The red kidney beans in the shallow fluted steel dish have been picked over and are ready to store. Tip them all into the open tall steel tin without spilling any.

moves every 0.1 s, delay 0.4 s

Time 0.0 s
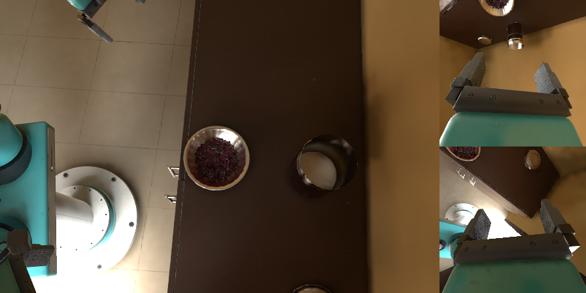C575 R439665238563578504559456432094 L455682364555577470563485576094

hold
L500501499500501500500
L501503498501502499500
L504507497503504498500
L505511495504507497500
L507517493505510495500
L508523492506513494500
L510528491507515493500
L509531491508515493500
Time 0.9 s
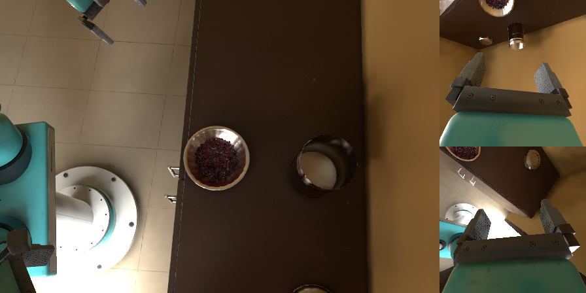C575 R439665238563578504559456432094 L455684363556577469565483574094

L509534491508515493500
L509535492508516493500
L509536492508516492500
L508538492508516492494
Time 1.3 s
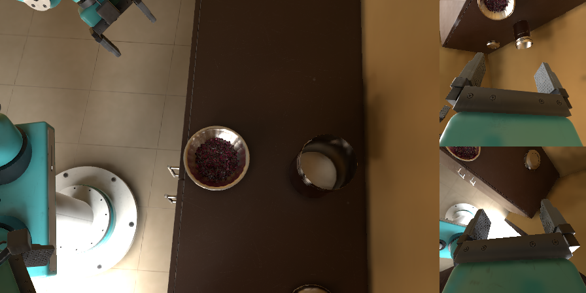C575 R439665238563578504559456432094 L459693359556575466575470559094

L508539492508516493500
L509540492508516493487
L509540491508515493500
L509541491508516493483
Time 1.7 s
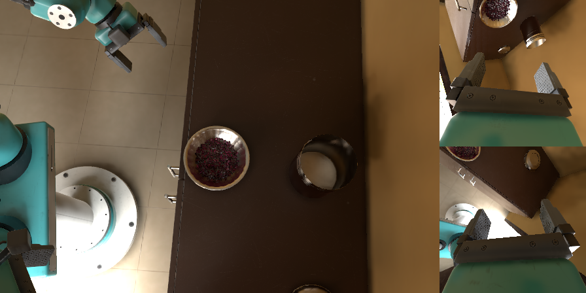C575 R439665238563578504559456432094 L463708356556573461582456536094

L509540490508516493500
L510540490508515492481
L510539489508515492500
L511539487508516493486
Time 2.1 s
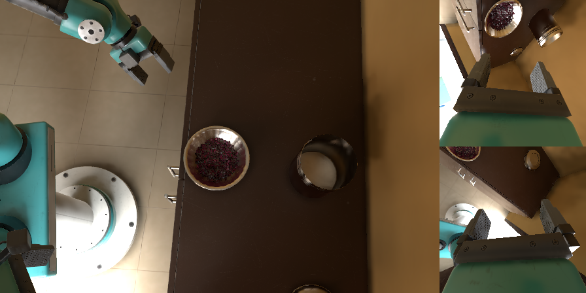C575 R439665238563578504559456432094 L466726352554572457582444510077

L512538486508516493500
L513538486508516492496
L513534486508515493500
L513531486508514494500
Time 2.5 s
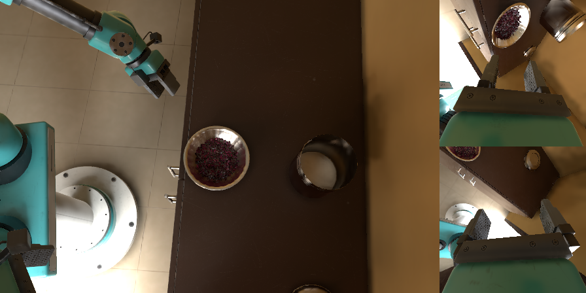C575 R439665238563578504559456432094 L470743348552571453575435485049

L511525486506512494500
L510519489504509495500
L507513492503507497500
L505508495502504498500
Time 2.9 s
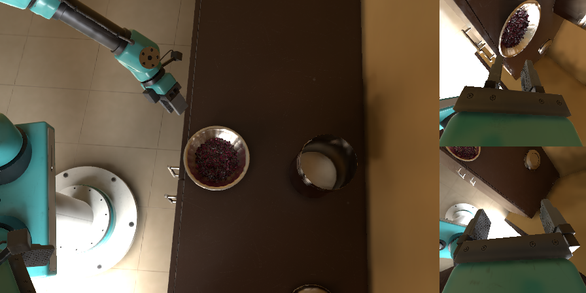C575 R439665238563578504559456432094 L476761341548572450560431458036

L503504497502502499500
hold
hold
L500501500
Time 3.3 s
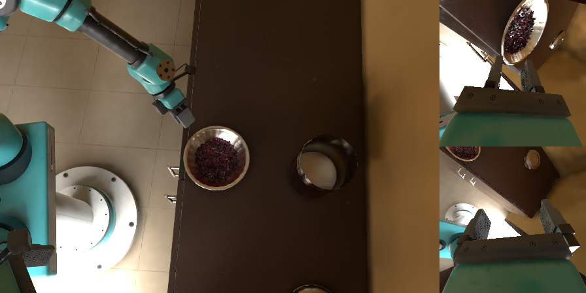C575 R439665238563578504559456432094 L480768337546572448550431448036

L501504499
L503509497
L506518493
L509525490
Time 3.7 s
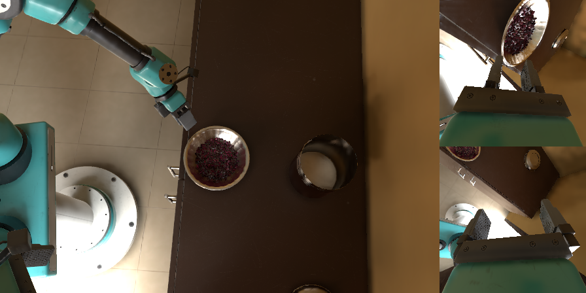C575 R439665238563578504559456432094 L481769336545573449548431445036

L511526489
L511523490
L508518492
L506515493499500500492
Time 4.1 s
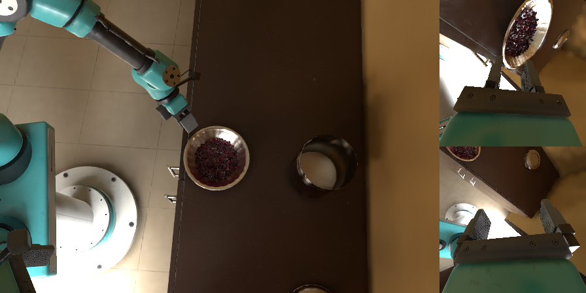C575 R439665238563578504559456432094 L482774334545573449548431445036

L505511495
L503508497500500500479
L501505499
L499503500
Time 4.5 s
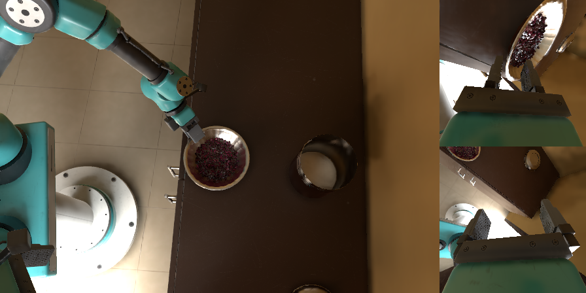C575 R439665238563578504559456432094 L486784330545573449548431445036

L499501501
hold
hold
L500500500500500499486
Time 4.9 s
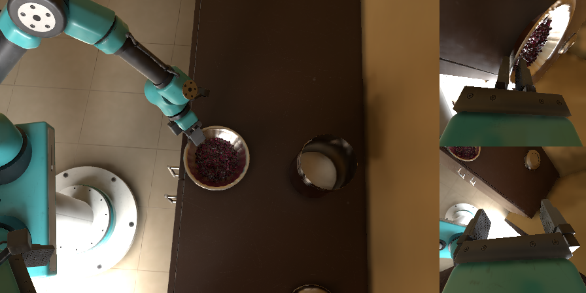C575 R439665238563578504559456432094 L488787328545573448548431446014

hold
hold
hold
hold
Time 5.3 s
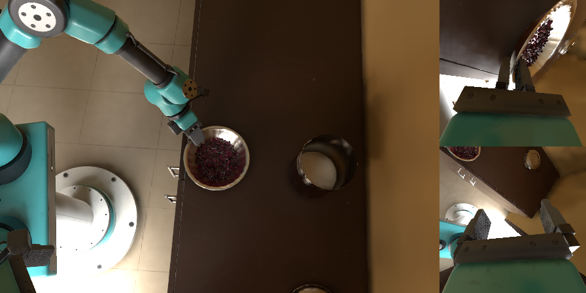C575 R439665238563578504559456432094 L487788329545573448548431446014

hold
hold
L500496500
L500490500
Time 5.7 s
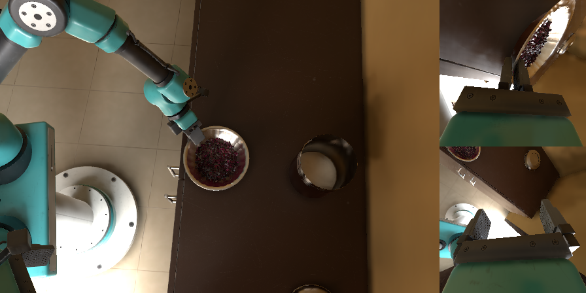C575 R439665238563578504559456432094 L487787329546572448548430446008

L500478500
L501469500
L502456501498499499500
L503449501
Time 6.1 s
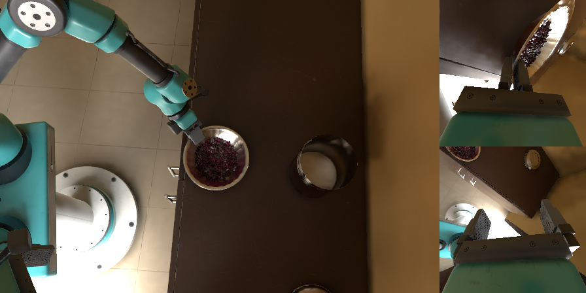C575 R439665238563578504559456432094 L487786329546572448548431446008

L506444502499498499500
L511444501499496499500
L518446503499495499500
L526451504500495500500
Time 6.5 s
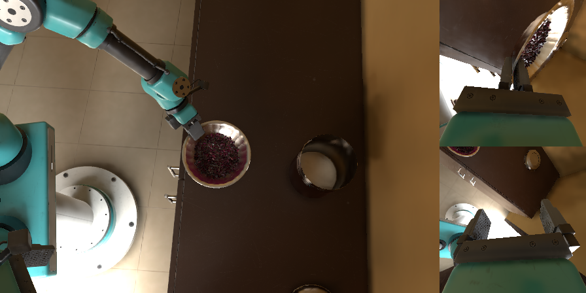C575 R439665238563578504559456432094 L488772329546572448548430447008

L535459506500494500500
L544466508499494499500
L551477510499494499500
L553487511500493499500
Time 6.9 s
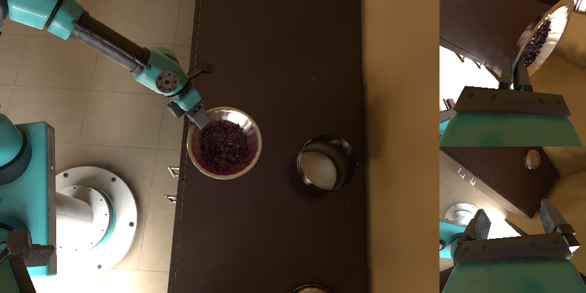C575 R439665238563578504559456432094 L494748330549572450551430449008

L556492512502493499500
L555494511505494498500
L556495511508495498500
L554495511511495498500
